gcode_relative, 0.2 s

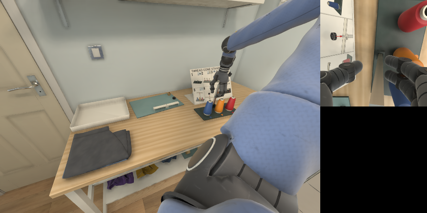R 271 -971 916, 7 -8 -99, -82 56 -11, 41, tips 0 -32 176, 15 30 178, -15 32 178. Base. Head -52 33. Camera 106 -78 1325, 52 -65 -55, -78 -62 0

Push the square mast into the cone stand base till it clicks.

G91 G1 X0.0 Y0.0 Z1.8 A0.0 B0.0 C0.0 S50.1
M100 (index) 0.0 -3.4 0.6
M100 (middle) 0.0 -3.5 1.2
